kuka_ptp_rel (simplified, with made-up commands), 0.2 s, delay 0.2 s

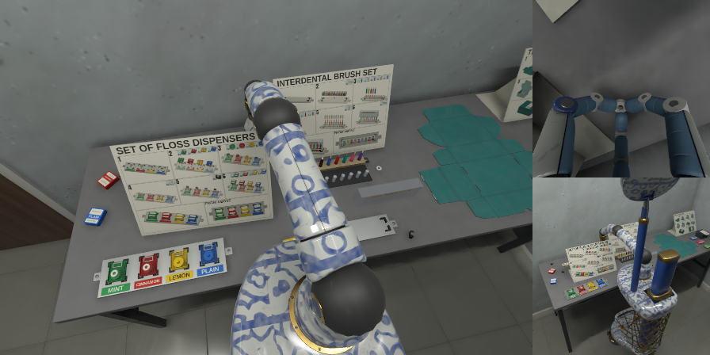R joints -10 72 -12 53 13 56 -29, 677 54 11, 0 0 -100, 88 47 0, 13, tips 0 -15 133, 12 7 133, -11 7 133. Torso joints 568. Base. Head -10 57. Camera 10 139 799, 54 -10 -84, -17 -98 0

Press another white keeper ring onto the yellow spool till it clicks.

PTP_REL {A1 -1.90, A2 -7.17, A3 0.23, A4 5.25, A5 -1.23, A6 1.71, A7 -0.81}
GRIP(0.0)
SET_thumb({thumb_x 0.0, thumb_y 1.2, thumb_z -0.7})
SET_index({index_x -1.0, index_y -0.9, index_z -0.9})
SET_middle({middle_x 2.0, middle_y -1.0, middle_z -1.0})
